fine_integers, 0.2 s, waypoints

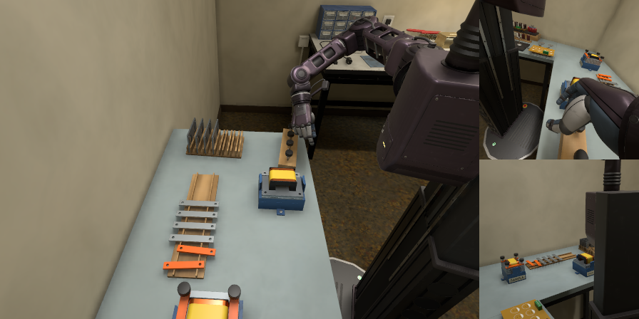R 277 -177 135, -45 4 -89, 1 100 3, 20, tips 12 17 104, 13 62 106, 6 37 63, -9 34 55, -18 33 50. Base. Camera 265 573 662, 25 -71 -66, -94 -34 1
27703,-17732,13524,-65,-26776,-492,2029,1236,1678,10436,1265,6230,10567,557,3704,6265,-870,3360,5517,-1780,3269,4963,0,0,0

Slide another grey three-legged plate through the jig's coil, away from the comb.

31495,-17971,13210,325,-28591,-352,3135,1241,905,10425,1264,6938,10555,555,3707,6277,-882,3374,5522,-1748,3262,4969,8,3,-1
